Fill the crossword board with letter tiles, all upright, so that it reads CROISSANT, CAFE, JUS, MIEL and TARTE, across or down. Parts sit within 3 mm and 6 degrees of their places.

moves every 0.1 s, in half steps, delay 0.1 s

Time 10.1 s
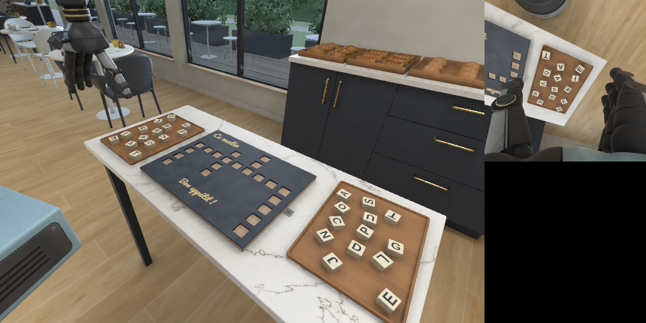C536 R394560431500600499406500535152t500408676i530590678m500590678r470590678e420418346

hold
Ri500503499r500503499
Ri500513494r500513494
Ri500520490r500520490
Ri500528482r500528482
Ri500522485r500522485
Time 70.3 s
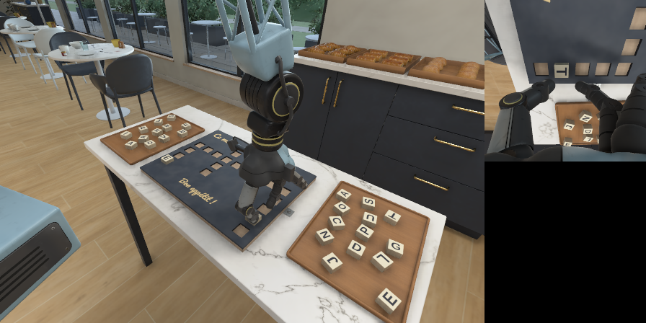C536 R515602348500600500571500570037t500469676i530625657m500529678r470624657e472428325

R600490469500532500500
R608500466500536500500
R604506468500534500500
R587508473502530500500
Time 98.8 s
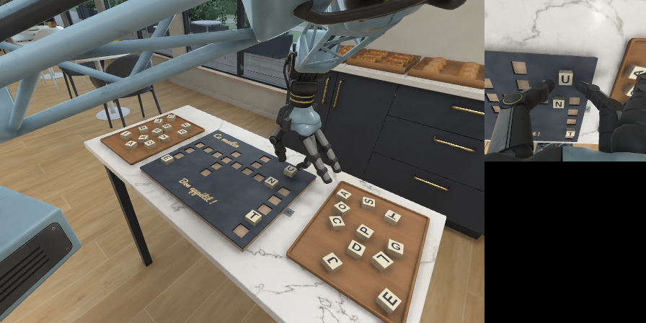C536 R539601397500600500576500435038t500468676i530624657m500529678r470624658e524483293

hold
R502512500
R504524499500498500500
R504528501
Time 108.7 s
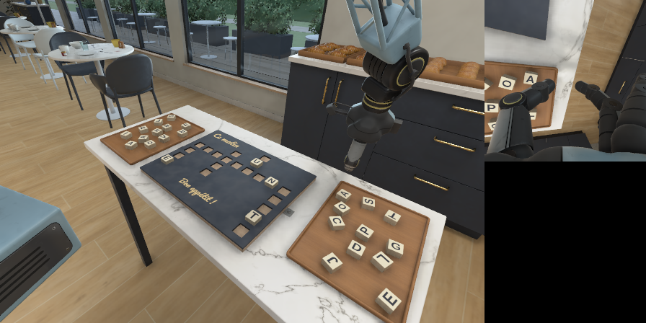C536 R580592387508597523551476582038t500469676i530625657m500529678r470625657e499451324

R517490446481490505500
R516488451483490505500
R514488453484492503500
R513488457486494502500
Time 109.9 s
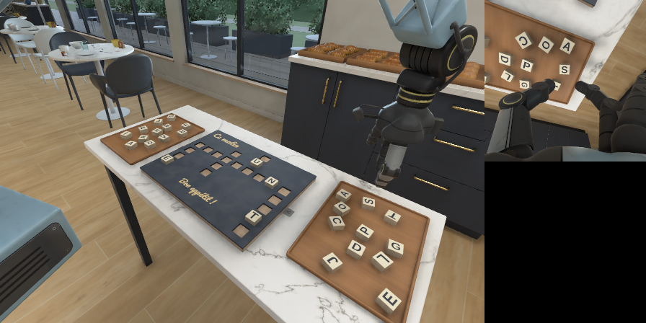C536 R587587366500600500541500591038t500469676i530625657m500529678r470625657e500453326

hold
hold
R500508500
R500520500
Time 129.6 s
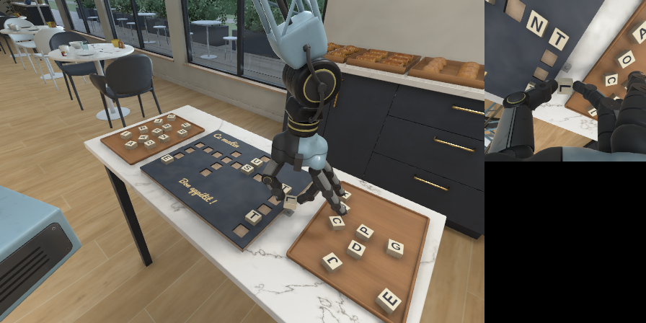C536 R528599358500600500599500484027t500474676i530615665m500524678r470612667e467433343

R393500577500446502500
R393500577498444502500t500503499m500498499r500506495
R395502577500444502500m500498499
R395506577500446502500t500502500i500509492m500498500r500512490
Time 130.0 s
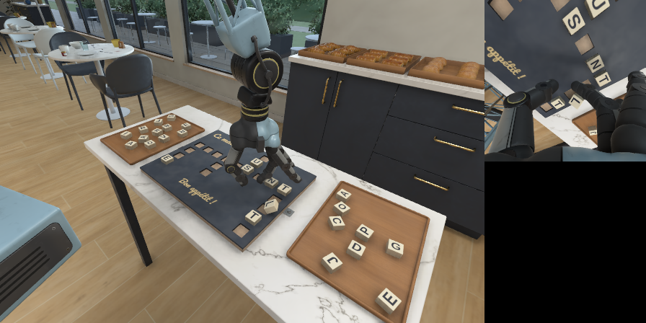C536 R505599374501600500597500525022t500476676i530615665m500521678r470612667e455429346

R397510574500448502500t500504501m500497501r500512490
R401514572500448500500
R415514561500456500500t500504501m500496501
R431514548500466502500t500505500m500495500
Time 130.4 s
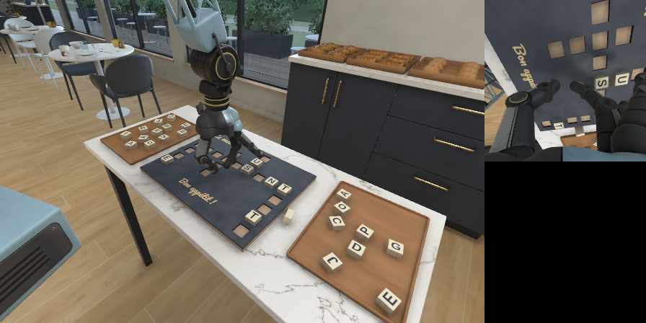C536 R486600388500600500582500557017t500478676i530622659m500519678r470619662e446428353

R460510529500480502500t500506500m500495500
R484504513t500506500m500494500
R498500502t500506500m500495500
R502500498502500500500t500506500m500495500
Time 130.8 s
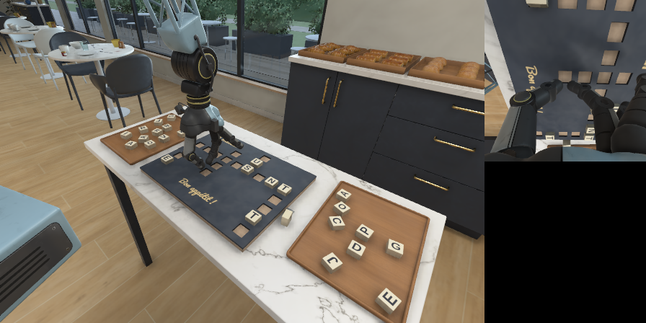C536 R473603397500600499568500574005t500485676i530624657m500513678r470622660e442430357

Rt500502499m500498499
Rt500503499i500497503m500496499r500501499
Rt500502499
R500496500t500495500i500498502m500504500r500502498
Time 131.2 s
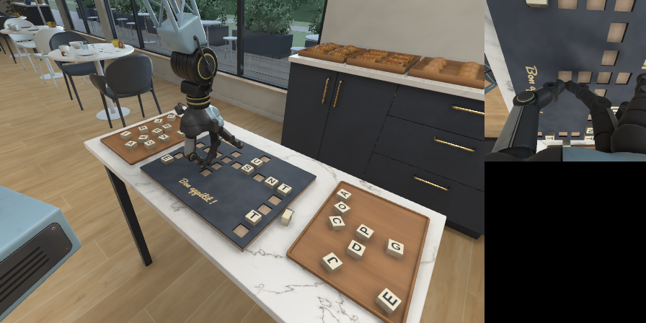C536 R473603397500600500568499574000t500488676i530624657m500510678r470622660e443430356

R503492495500500502500t500485500i500501499m500515500r500504496
R516486485505498505500t500482500i500503498m500520500
R531484477510496509500t500484500
R539486469512496510500t500490500r500503497e563488441
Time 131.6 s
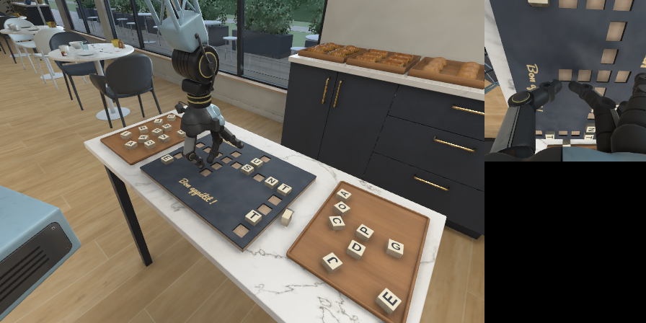C536 R475601396499600502567500574018t500479676i530623658m500520678r470621661e445428353

R541488467514494512500e563494441
R543490466515494514500e561496441
R545492464515496514500r500503497e563502443
R547496464513496514500e564506445
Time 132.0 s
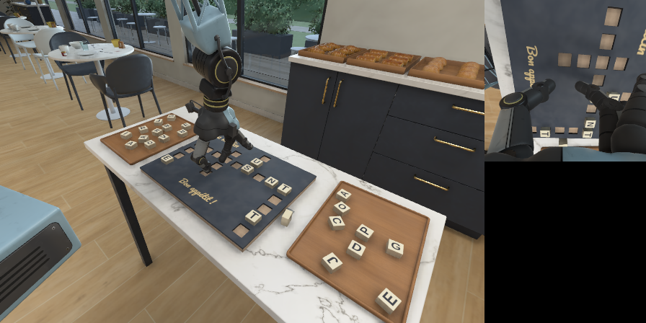C536 R483598389491599511564498577037t500469676i530625657m500529678r470619662e458427341

R546498462513494514500r500503497e562510447
R546498462515494516500r500506494e555514452
R552498459517494517500e555518456
R570500446520492523500r500507494e566530460
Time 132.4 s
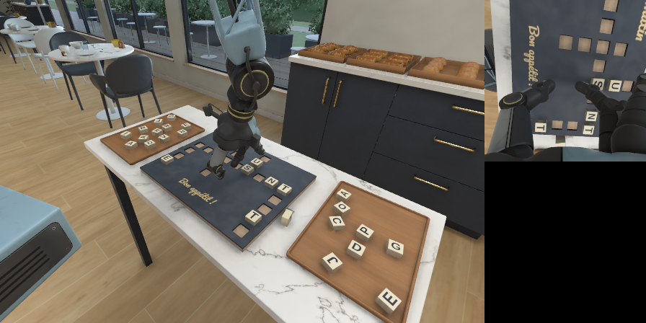C536 R493597382480596520561496579037t500469676i530625657m500529678r470618663e470428330

R586504433523490527500e576544471
R595506427525488530500r500503497e587558473
R594506429525488530500r500503497e599572459
R593508427526488532500e606584444
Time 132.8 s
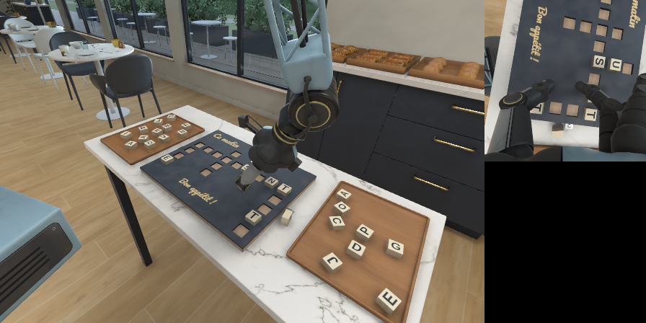C536 R509597370461586533556494583037t500469676i530625657m500529678r470623658e485437323

R593510425524488534500r500505496
R588510430522490533500
R573510441519490527500r500503497
R553508456514492520500
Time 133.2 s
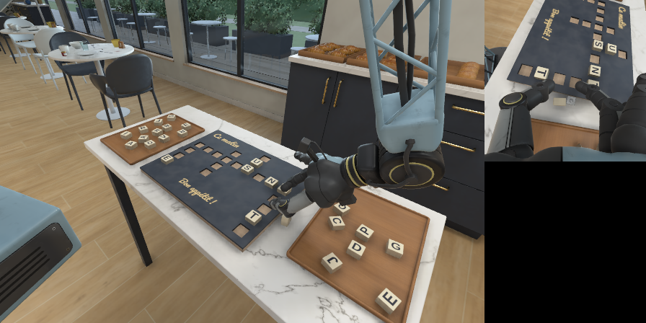C536 R526598357442570542551491585037t500469676i530625657m500529678r470623658e507456311

R534508474509496515500
R516512487503498508500
R502522498
R494524503
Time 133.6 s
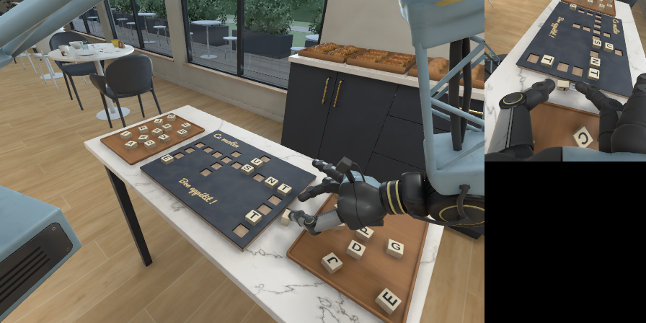C536 R537600348431557545548490587037t500469676i530625657m500529678r470625657e516468305

R496514503500500500500
hold
R500498500
hold
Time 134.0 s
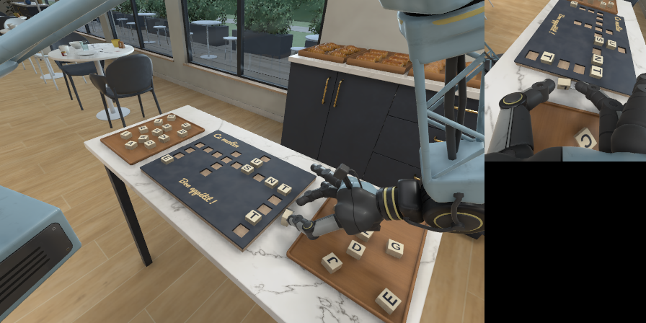C536 R536603349431557545548490587037t500469676i530625657m500529678r470625657e517470305

hold
R493514505500504500500
R489528508500508500500
R487534508
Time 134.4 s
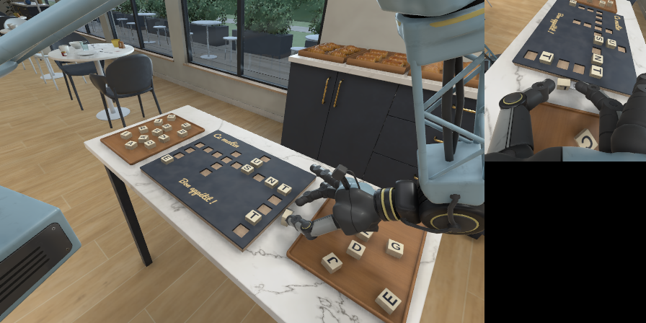C536 R536605350432557546550490586037t500469676i530625657m500529678r470625657e517470305

R487530508
R489526508
R493518505t500502500m500498500
R496512503t500505500m500495500
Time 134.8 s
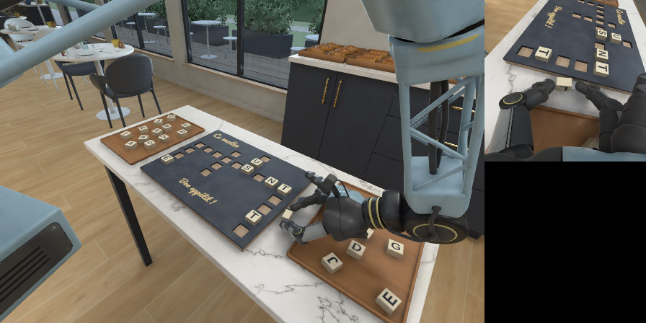C536 R534610351433557547551490585037t500469676i530625657m500529678r470625657e519474306

R498508502
R498504500t500505500m500495500
Rt500505500m500495500
Rt500502500m500499500
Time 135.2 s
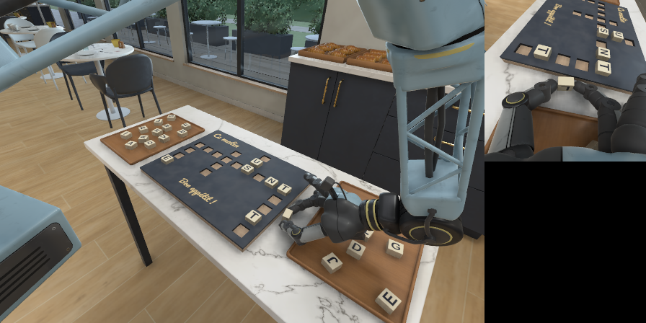C536 R533612352433557547551490585029t500473676i530625657m500525678r470625657e519475306

Rt500502499i500498502m500496498r500497502
R500498500i500496504m500496498r500494505
R500494500t500503499m500494498r500494505
R500486500i500496503m500495499e495492507
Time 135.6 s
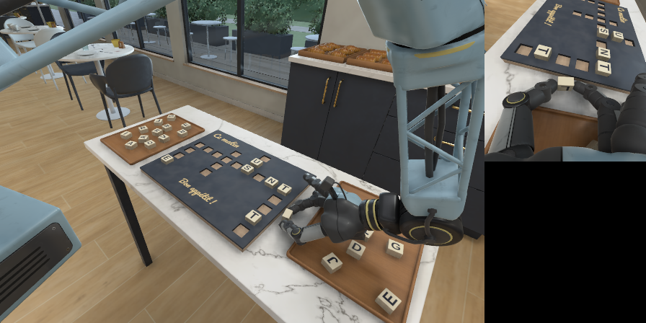C536 R533612351433557547551490585027t500474676i530623659m500524678r470621660e519475306

R500476500r500495504
R500466502i500498502
R498462500497500496500i500495503
R496462501495502493500
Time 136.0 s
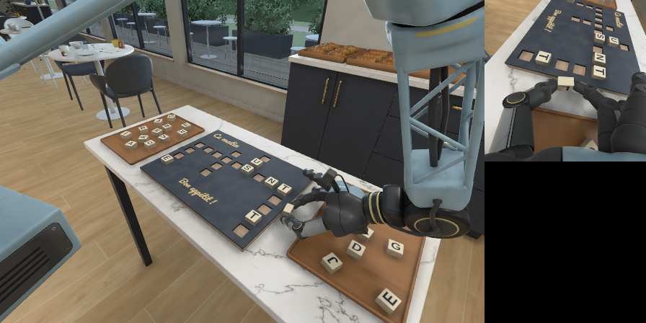C536 R533607352433557547551490585027t500474676i530619662m500524678r470616664e517471306

R493468505494502491500i500497502r500499501
R491478508494504489500i500499501r500499501
R484486511491506483500
R478488516486508478500
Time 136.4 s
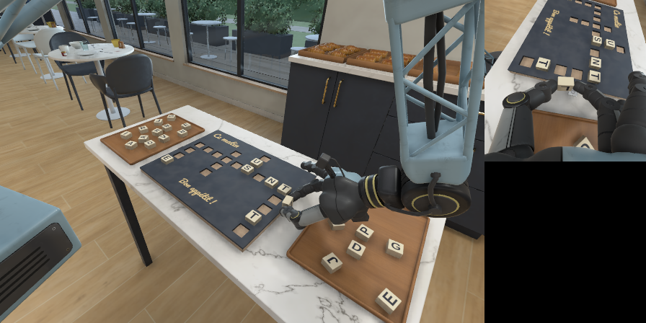C536 R532601353439565546553490584027t500474676i530615665m500524678r470615665e512462308

R469488521481512471500
R464490526476514466500
R460490529471516462500
R457490534469518459500
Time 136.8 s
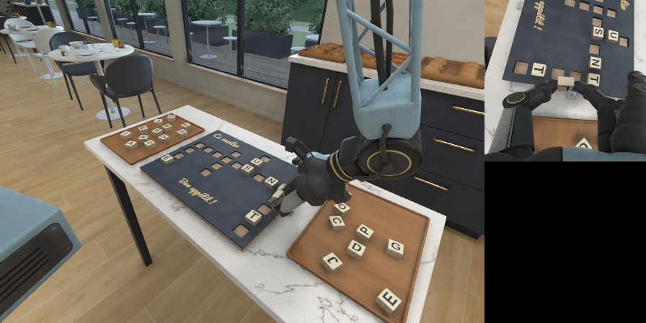C536 R525600357459582540558490581027t500474676i530614665m500524678r470615665e498446313

R459494533469516461500e401430551
R461496531470516465500e414448545
R468498528473514470500e425462547
R476498524478510477500e439478549
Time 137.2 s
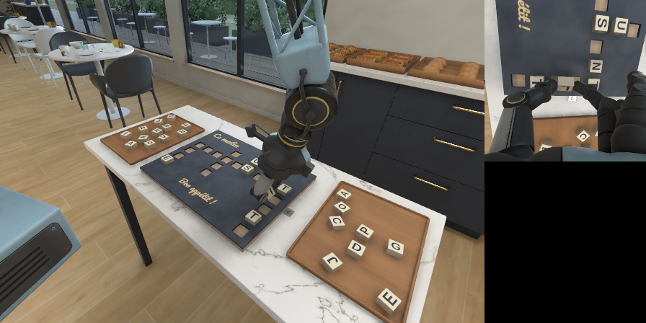C536 R517599363488596523566490575027t500474676i530614665m500524678r470615665e479431323

R481500519483506483500e451488549
R484502515485506486500e454494552
R482504515485506486500e451498557
R482502515485506486500e446500562
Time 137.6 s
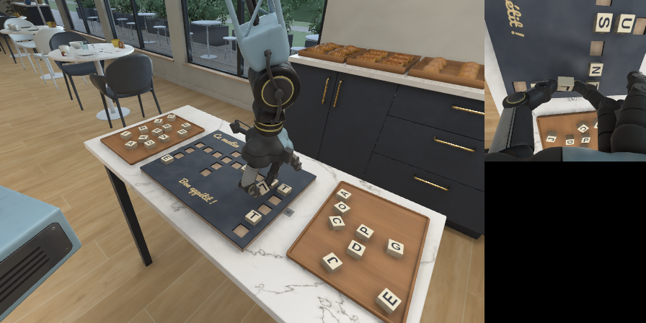C536 R514599366499599513569491572027t500474676i530614665m500524678r470615665e467428333

R484502515485506486500e442504565
R484504515484506489500e440508567
R484506515484506489500e439514569
R486504515486506488500e437516570
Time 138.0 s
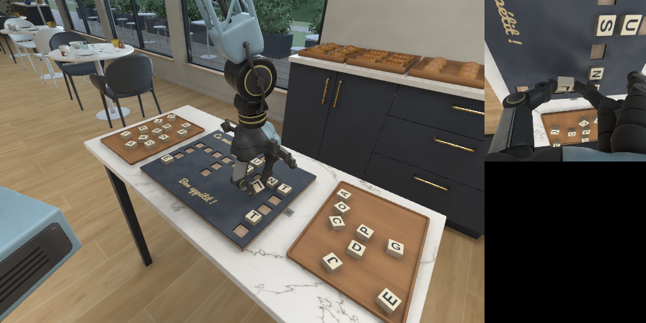C536 R510600369510599501572492569027t500474676i530614665m500524678r470615665e456429346

R486504515486506488500e434518568
R486504515486506488500e432522566
R484506515484506489500e428528569
R482506515484508487500e425532572
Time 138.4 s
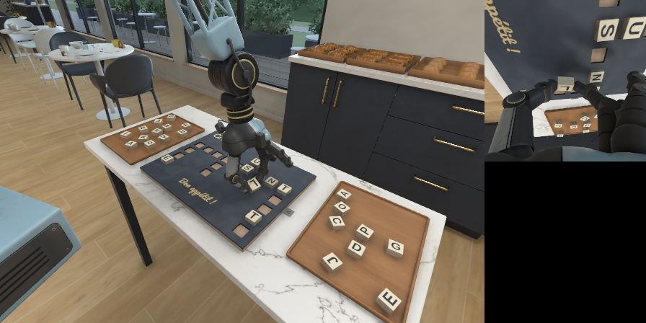C536 R508601372518598490574493567027t500474676i530614665m500524678r470615665e443432359

R483506517482508487500e421538572
R483506519482508487500e420544568
R481512519479508485500e417554573
R479520520475508484500e410572580
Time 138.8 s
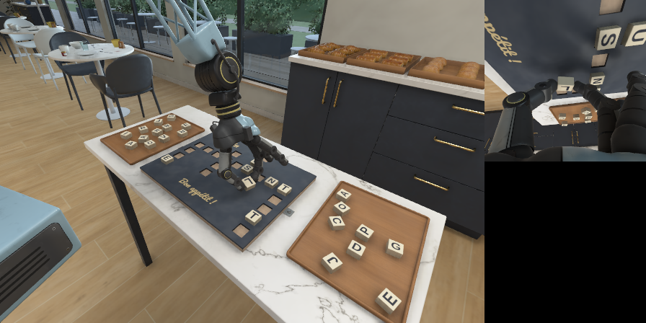C536 R504603375526594477578494563027t500474676i530614665m500524678r470615665e428439373

R481522521477508486500e417574573
R486520515484506489500
R493514507491504493500t500502500m500498500
R498510502t500499500m500499500
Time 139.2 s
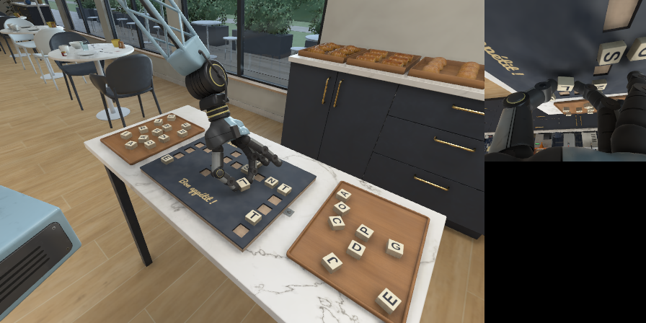C536 R501606378533587463580495559027t500474676i530614665m500524678r470615665e412453387

R498506500m500501500
Rt500499500
Rt500499500m500501500
R500498502t500498500m500502500
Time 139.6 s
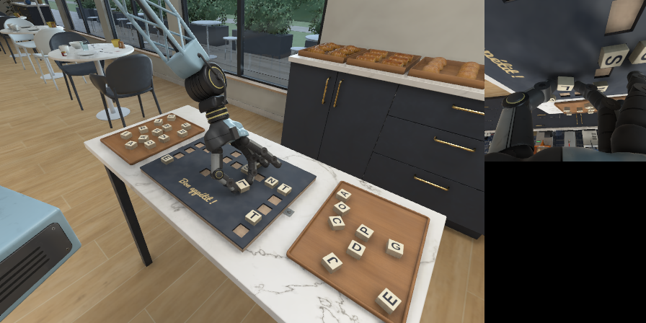C536 R501608378533586462581495559029t500473676i530614665m500525678r470615665e410455389

R498490502t500496500m500504500
R496478503t500496500i500501500r500501500
R496468503i500505496r500505496
R497458505i500507494r500507494
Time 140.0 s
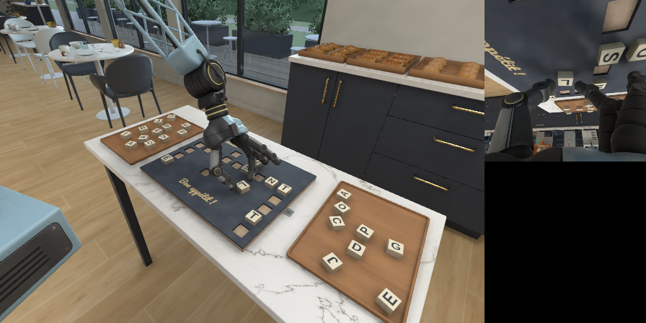C536 R500604379533586462581496559036t500469676i530616665m500528678r470616665e409454388

R498464502507500505500r500507494
R501478496516504513500i500504497r500506495
R509492490524506520500e587440439
R510502488528506524500e593448438
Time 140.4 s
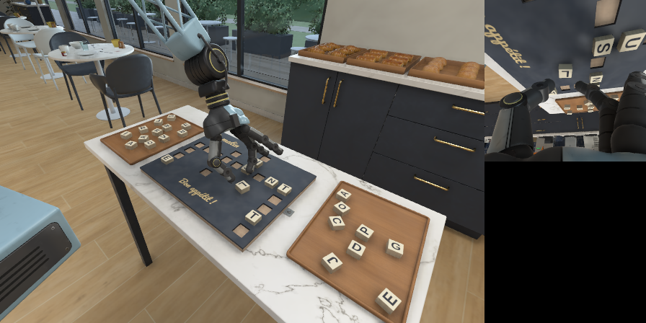C536 R500598379527591468582496557038t500468676i530617664m500529678r470623658e413445380

R508506488528506524500i500505496e591456438
R507508491528506522500i500505495e589464440
R509508490526506520500e587470441
R507506491523504518500i500505496e583476439
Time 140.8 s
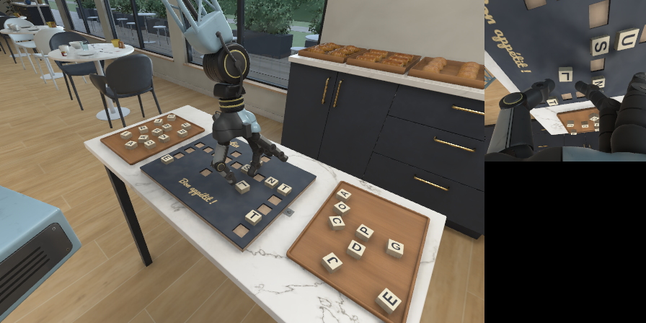C536 R501600378511598486584498554038t500468676i530621660m500529678r470624657e431436368

R507506491521504517500i500503497e579480440
R505504493518504513500i500505496e564486449
Ri500502498
hold
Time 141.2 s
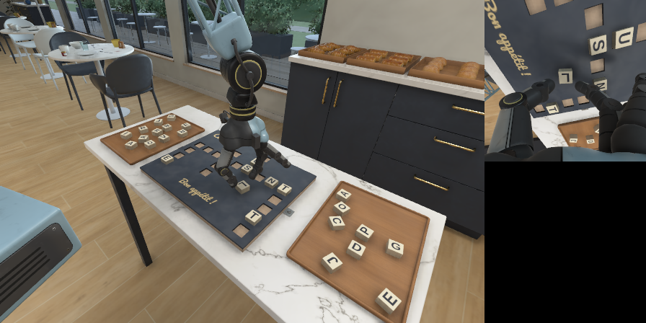C536 R502601376501600499586500551038t500468676i530624658m500529678r470624657e446432357

hold
hold
R500506502500492500500
R499512506500484500500
